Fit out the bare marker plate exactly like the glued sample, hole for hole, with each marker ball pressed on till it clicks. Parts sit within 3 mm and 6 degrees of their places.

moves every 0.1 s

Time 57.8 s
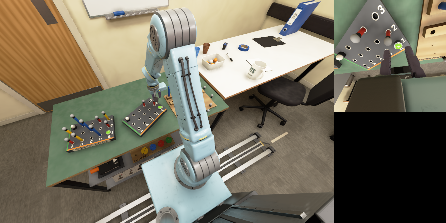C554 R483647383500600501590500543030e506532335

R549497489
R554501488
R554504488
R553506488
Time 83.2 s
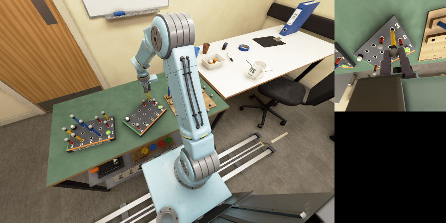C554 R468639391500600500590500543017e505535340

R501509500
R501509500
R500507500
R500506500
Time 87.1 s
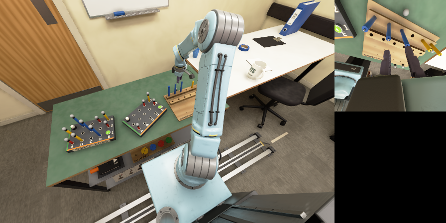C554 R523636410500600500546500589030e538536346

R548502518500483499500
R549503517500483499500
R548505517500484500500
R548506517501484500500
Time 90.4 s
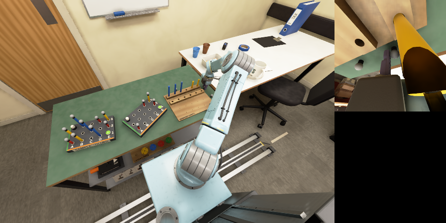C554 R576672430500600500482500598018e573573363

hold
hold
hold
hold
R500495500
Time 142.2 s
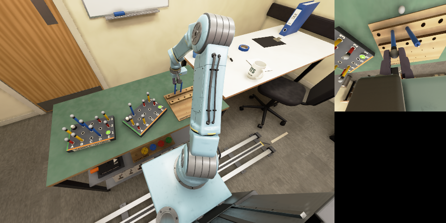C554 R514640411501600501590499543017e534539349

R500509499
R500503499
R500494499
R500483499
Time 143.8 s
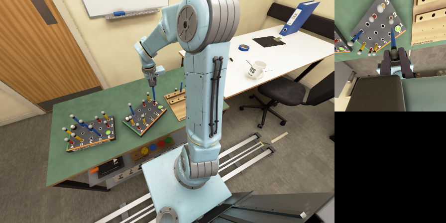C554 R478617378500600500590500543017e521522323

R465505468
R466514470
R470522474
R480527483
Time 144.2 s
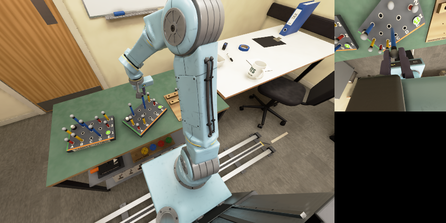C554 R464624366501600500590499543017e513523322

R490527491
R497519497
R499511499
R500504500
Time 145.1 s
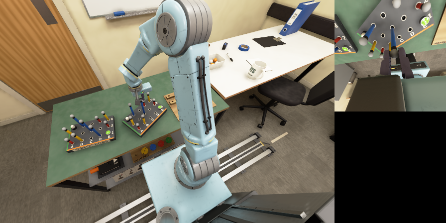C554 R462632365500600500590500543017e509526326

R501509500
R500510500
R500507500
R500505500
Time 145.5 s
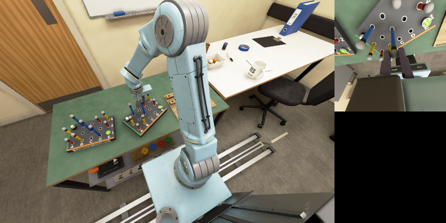C554 R463636365501600500590500543017e508527328

R500504500
hold
hold
hold
R500505500
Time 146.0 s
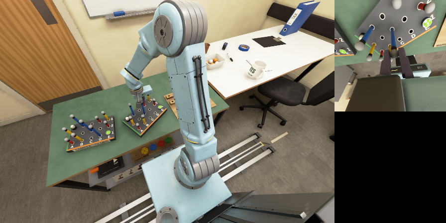C554 R462637365501600500590500543017e508527329

R500510500
R500510500
R500507500
R500504500
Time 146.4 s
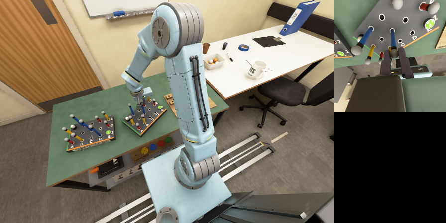C554 R462640365500600500590500543017e507529331

hold
hold
R500501500500500500513
hold
hold
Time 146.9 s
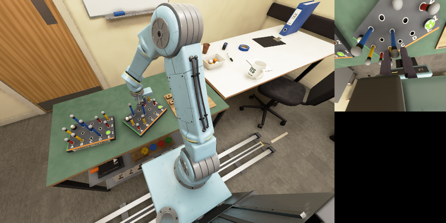C554 R463641365501600500590499543026e506529331

hold
hold
hold
R499498500
R498495499
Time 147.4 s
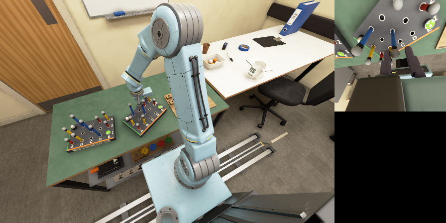C554 R462640364501600500590500543030e506529331

R498488499
R501483501
R507483508
R514488516
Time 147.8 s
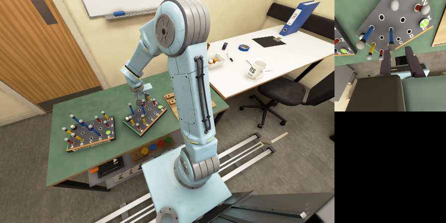C554 R464634367500600500590499543030e509527328

R523497526
R529504533e518506517
R532510536
R532512536
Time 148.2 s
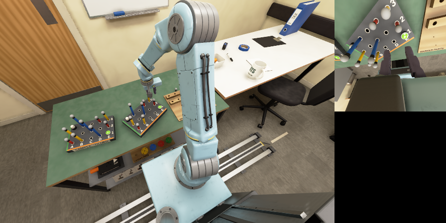C554 R477636381500600500590500543030e516529334

R532513536
R532513536
R532514536
R531515536
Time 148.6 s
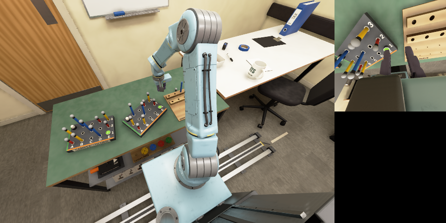C554 R491642397500600500590500543030e522535344

R531516536
R531517535
R531518535
R531519535
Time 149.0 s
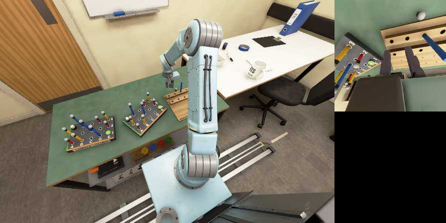C554 R504650412500600500590500543030e529544354

R530520534
R528521531
R522523524
R515522517
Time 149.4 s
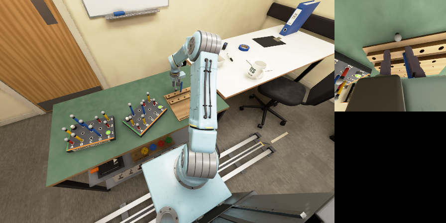C554 R515659424500600500590500543030e534555363

R507516509
R502509503
R500504500
R499502499
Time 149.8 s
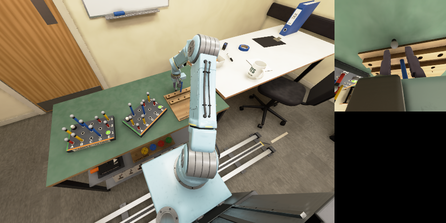C554 R516663426500600500590500543030e535559366

hold
R500500500
hold
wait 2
R500506500
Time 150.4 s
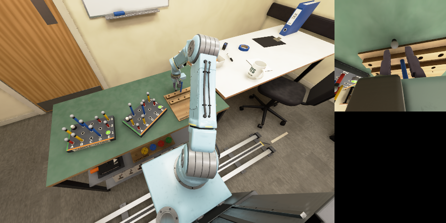C554 R516663426500600500590500543030e535559366

R500513499e504508505
R500516499e504510506
R501513500e501508505
R500510501
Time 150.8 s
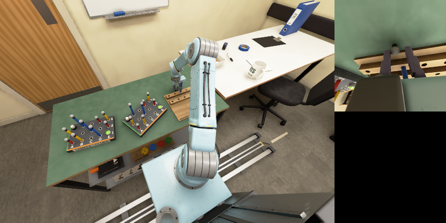C554 R517670426500600500590500543030e536563368

R501507501
R501504500
R500502500
hold
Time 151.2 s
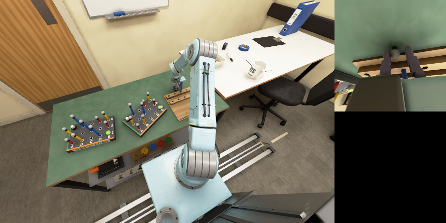C554 R517671426500600500590500543030e536564369

R500500500500500500470
hold
hold
hold
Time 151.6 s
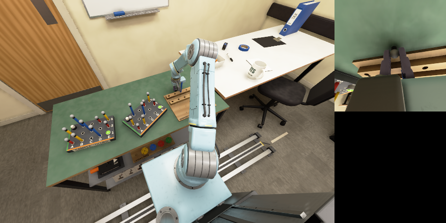C554 R517671426500600500590500543017e536564369

hold
hold
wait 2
R500496500
R500491500
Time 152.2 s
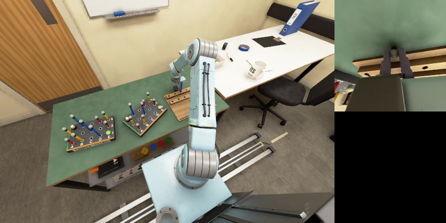C554 R517671426500600500590500543017e536564368

R500483499
R500475499
R501465499
R503458497
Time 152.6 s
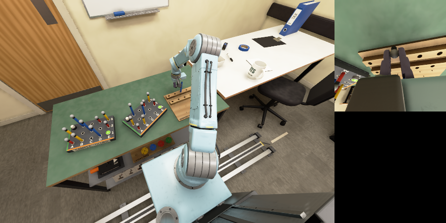C554 R517660425500600500590500543017e536557364

R506455494
R508455491
R512459486
R515466482
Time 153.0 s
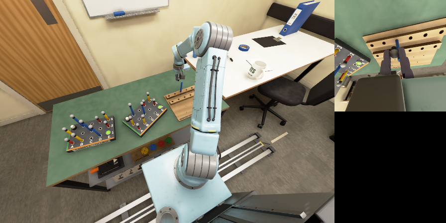C554 R520640421500600500590500543017e539545354

R515477483
R511489487
R506499493
R502504498
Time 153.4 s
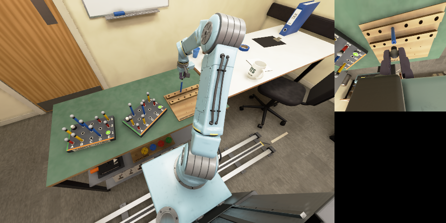C554 R525634416500600500590500543017e541539348

hold
R500502501
hold
hold
hold
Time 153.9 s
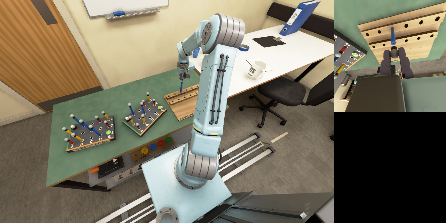C554 R525635416500600500590500543017e541540349

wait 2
R500503500
R500506500
R500507500
R500506500
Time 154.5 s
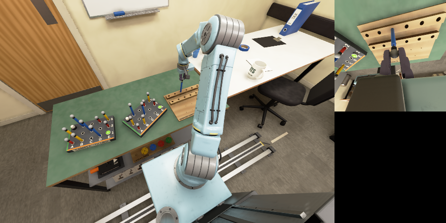C554 R525637416500600500590500543017e541540349

R500505500
R500505500
hold
hold
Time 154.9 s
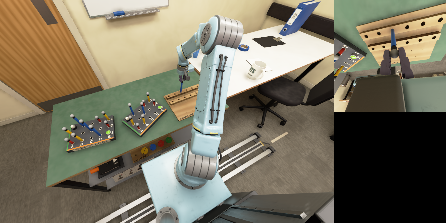C554 R525639416500600500590500543017e541541350

hold
R500503500
R500507500
R500509500
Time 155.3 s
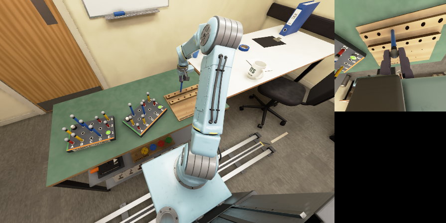C554 R525640416500600500590500543017e541541351

R500511500
hold
R500510499
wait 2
R500502499
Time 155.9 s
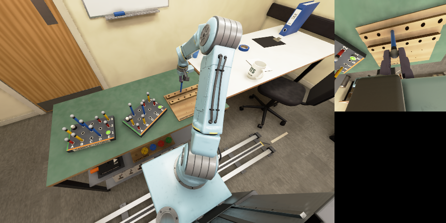C554 R525640416500600501590499543017e541541351

R500494499
R500483500
R499473498
R492473491e499486485
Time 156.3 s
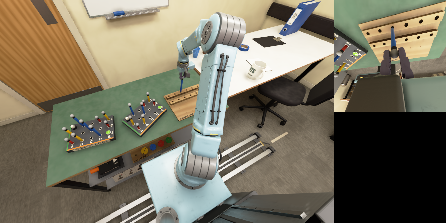C554 R525632415500600500590500543017e541539348

R484477482
R475483473
R468488466
R465493463
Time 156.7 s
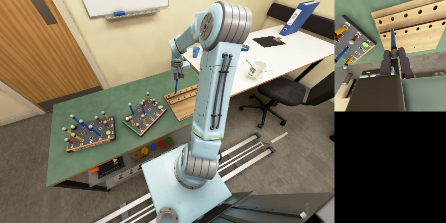C554 R513625403500600500590500543017e537531338

R465495463
R465497463
R466498463
R466499463
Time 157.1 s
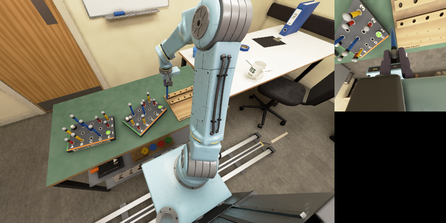C554 R498624386500600500590500543017e529525329

R466500463
R465503462
R467507465
R474512472
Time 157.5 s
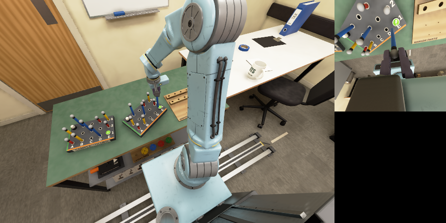C554 R483626370500600500590500543017e522522322

R482516481
R491514490
R497508497
R500504500
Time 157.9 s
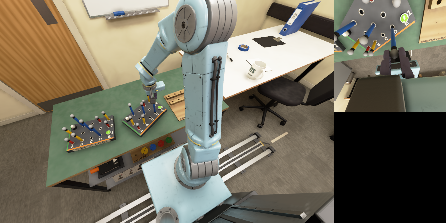C554 R480631367500600500590500543017e519522323

hold
R500501500
hold
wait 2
R500505500
